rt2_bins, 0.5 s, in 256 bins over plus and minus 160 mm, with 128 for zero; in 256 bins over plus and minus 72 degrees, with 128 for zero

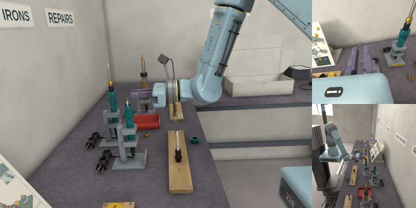R 510 -304 225, 100 0 0, 0 -100 1, 13. Base. Camera 411 347 404, 6 -95 -31, -100 -4 -7

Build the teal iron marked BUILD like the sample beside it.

0 65 92 88 128 151 120 198 128 128 128
